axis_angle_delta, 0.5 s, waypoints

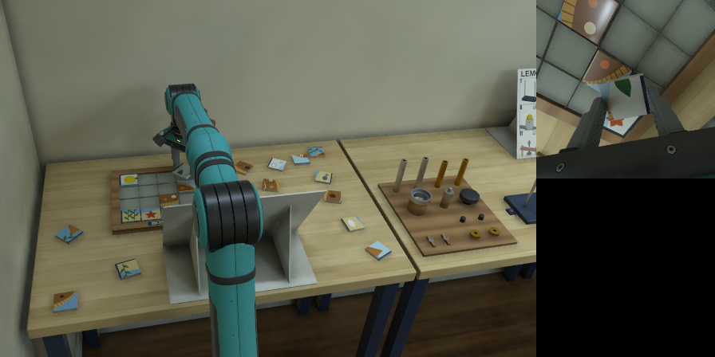R 784 160 62, 0 0 -100, 55 83 0, 50. Base. Camera -489 56 1010, 79 -9 -61, -6 -100 7

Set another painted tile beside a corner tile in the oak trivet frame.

position: 0.3 10.3 -1.2; rotation: 0.01 0.00 -1.00 41.9; gripper: 4.0
